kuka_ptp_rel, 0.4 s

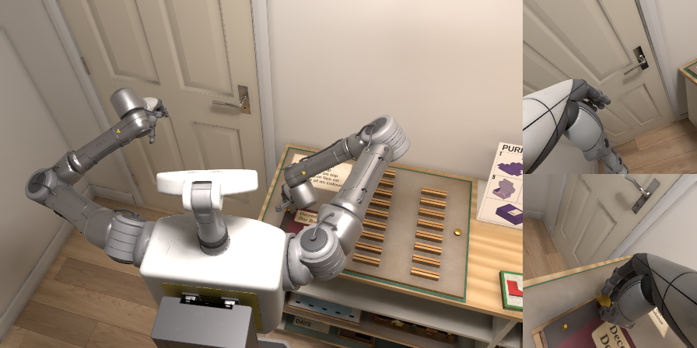R joints 89 44 -116 117 -154 48 -77, 519 -106 93, 0 0 -100, 91 41 0, 17, tips 16 33 134, 26 68 136, 7 65 135, -11 44 69. L joints 39 69 -19 131 60 -94 55, 585 337 397, 0 0 -100, -100 0 0, 104, tips 9 10 133, 25 -112 135, 7 -113 135, -11 -113 131. Torso joints 822. Base. Camera -467 -243 1523, 61 14 -78, 15 -99 -6

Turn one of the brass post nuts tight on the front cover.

R: PTP_REL {A1 -4.65, A2 -7.51, A3 8.11, A4 -4.03, A5 13.74, A6 27.75, A7 22.75}
R: GRIP(1.3)
R: SET_thumb({thumb_x 0.7, thumb_y 5.0, thumb_z -2.0})
R: SET_index({index_x -1.1, index_y -4.1, index_z -1.3})
R: SET_middle({middle_x 0.0, middle_y -1.0, middle_z -1.2})
R: SET_ring({ring_x 0.0, ring_y 0.1, ring_z -2.8})
L: PTP_REL {A1 -0.01, A2 -0.04, A3 -0.06, A4 -0.07, A5 -0.06, A6 0.04, A7 -0.04}
